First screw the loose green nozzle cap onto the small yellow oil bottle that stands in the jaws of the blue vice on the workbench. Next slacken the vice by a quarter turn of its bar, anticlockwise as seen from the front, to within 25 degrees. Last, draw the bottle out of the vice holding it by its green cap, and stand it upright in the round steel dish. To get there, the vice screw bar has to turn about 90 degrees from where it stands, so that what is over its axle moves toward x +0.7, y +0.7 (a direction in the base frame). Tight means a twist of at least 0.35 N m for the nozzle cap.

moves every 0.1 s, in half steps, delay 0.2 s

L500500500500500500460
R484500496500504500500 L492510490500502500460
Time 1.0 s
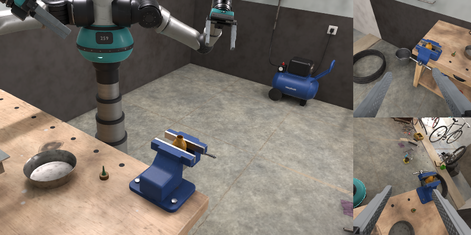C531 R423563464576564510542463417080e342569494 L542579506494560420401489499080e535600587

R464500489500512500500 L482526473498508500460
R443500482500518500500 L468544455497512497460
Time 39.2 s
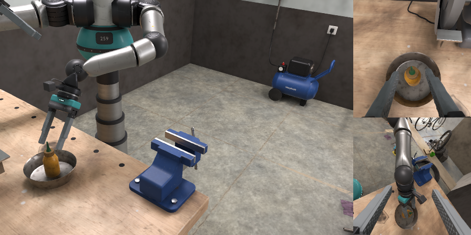C531 R404563458576564493524463410080e331569504 L414632428475577441408500539052e487576497

L516424537
L514428534
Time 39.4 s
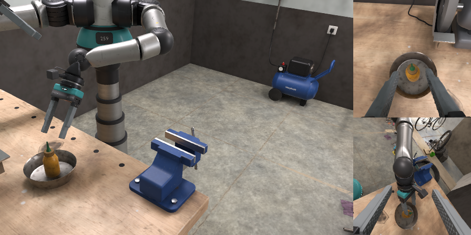C531 R404563458576564493524463410080e331569504 L416624433475577441408500539062e492572498

L511440530
L509454521e519466507
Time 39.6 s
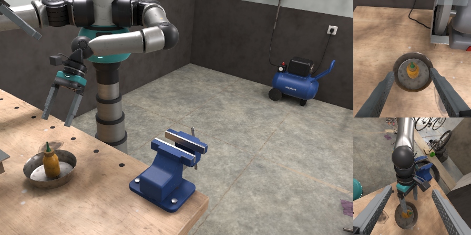C531 R404563458576564493524463410080e331569504 L418616437475577441408500539080e495567499

L507468514
L504484507
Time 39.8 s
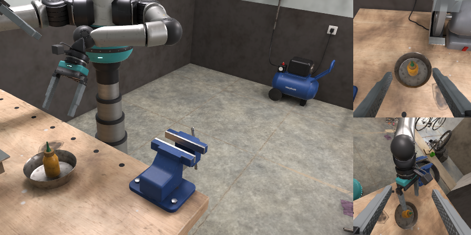C531 R404563458576564493524463410080e331569504 L419611439475577441408500539080e497564499

hold
hold
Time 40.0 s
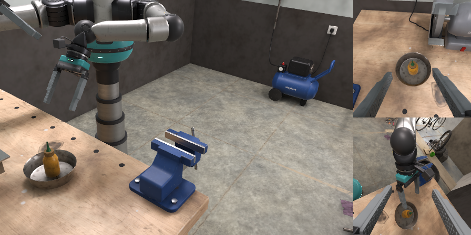C531 R404563458576564493524463410080e331569504 L419609440475577441408500539080e498562500

hold
hold
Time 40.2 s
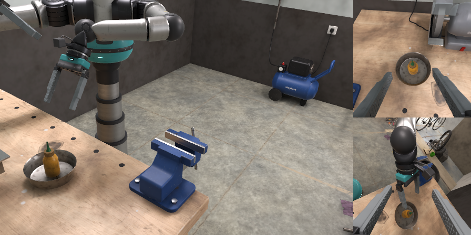C531 R404563458576564493524463410080e331569504 L419609440475577441408500539080e498562500

hold
hold
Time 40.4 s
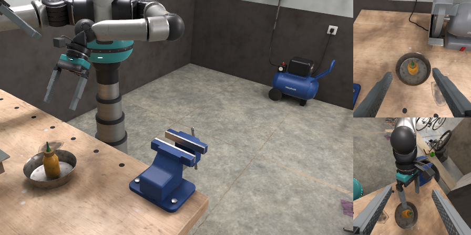C531 R404563458576564493524463410080e331569504 L419609440475577441408500539080e498562500

hold
hold
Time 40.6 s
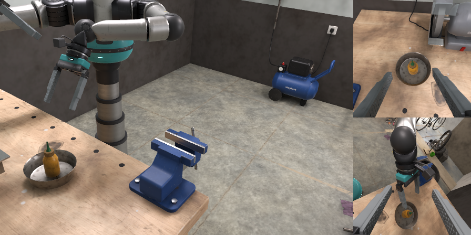C531 R404563458576564493524463410080e331569504 L419609440475577441408500539080e498562500

hold
hold
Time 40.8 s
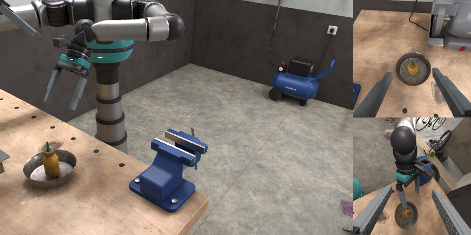C531 R404563458576564493524463410080e331569504 L419609440475577441408500539080e498562500

done
